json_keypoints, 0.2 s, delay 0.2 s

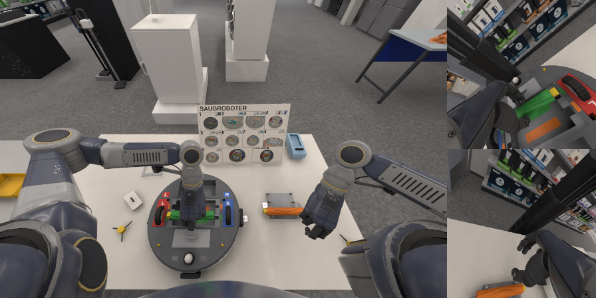R 214 -275 168, 1 0 -100, -89 46 -1, 38, tips 15 20 124, 24 73 125, 7 74 125, -10 40 66, -21 39 60. L 246 108 119, 0 0 -100, 100 0 0, 24, tips 15 -28 124, 24 -67 125, 6 -67 125, -10 -43 56, -22 -42 51. Base. Head 0 52. Camera 108 -2 666, 61 0 -79, 0 -100 0
{"right": {"points": [212.5, -274.2, 287.6, 239.5, -288.0, 167.9, 187.6, -261.2, 167.4], "thumb": [14.9, 20.3, 124.0], "index": [23.7, 73.4, 125.1], "middle": [6.7, 73.8, 125.3], "ring": [-10.0, 40.3, 66.1], "little": [-21.2, 38.9, 59.9]}, "left": {"points": [245.7, 107.4, 238.8, 267.6, 107.5, 118.8, 223.5, 107.7, 118.9], "thumb": [15.0, -27.5, 124.2], "index": [23.7, -66.6, 125.3], "middle": [6.3, -66.7, 124.8], "ring": [-10.0, -42.5, 55.8], "little": [-21.9, -42.1, 50.9]}, "base": [0.0, 0.0, 0.000], "head": [0.002, 0.907]}

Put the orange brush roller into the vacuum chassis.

{"right": {"points": [260.7, -258.6, 266.2, 289.9, -263.7, 146.4, 232.8, -253.5, 146.0], "thumb": [15.0, 20.2, 124.0], "index": [23.7, 73.4, 125.0], "middle": [6.7, 73.8, 125.2], "ring": [-10.0, 40.4, 66.0], "little": [-20.9, 38.8, 60.0]}, "left": {"points": [245.7, 107.8, 239.2, 260.3, 107.9, 119.2, 231.0, 108.0, 119.2], "thumb": [17.0, -43.9, 119.8], "index": [22.5, -58.0, 123.0], "middle": [6.0, -59.3, 122.0], "ring": [-10.5, -42.1, 56.3], "little": [-21.5, -42.1, 50.9]}}
